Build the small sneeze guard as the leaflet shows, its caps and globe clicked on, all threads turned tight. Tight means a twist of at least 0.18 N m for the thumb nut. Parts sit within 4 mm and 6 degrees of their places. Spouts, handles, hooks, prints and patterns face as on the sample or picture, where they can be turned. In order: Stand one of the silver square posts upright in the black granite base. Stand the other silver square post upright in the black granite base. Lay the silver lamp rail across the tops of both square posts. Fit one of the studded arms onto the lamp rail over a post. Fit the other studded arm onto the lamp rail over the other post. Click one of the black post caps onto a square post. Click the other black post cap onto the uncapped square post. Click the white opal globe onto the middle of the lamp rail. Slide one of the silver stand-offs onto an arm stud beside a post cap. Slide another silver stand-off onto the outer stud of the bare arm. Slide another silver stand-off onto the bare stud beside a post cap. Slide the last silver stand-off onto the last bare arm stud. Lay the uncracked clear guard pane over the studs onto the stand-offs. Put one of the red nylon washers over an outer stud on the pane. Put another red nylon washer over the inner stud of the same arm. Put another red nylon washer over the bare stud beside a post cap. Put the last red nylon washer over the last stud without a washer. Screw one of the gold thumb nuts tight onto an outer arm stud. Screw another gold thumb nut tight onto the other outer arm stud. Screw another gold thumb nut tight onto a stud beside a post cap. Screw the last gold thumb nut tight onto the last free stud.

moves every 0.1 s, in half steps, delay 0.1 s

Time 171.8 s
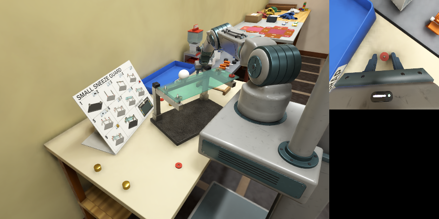C535 R561661580497594534600500509041e563565482

hold
hold
hold
hold
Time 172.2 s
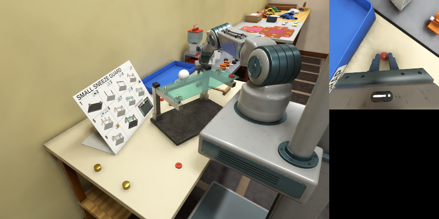C535 R561661580497594534600500508024e563565482

R500472493500498500500
R501442481500494500500
R501418457502486501500
R503420429500480500500
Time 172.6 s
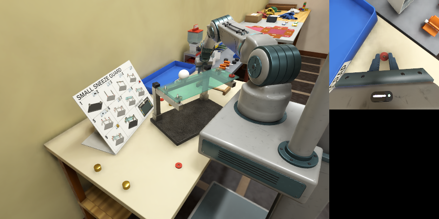C535 R562652576495594534599500513024e562550481

R503418416498476499500
R502420411498476499500
R502420411498476499500
R502420411498476499500e528388446
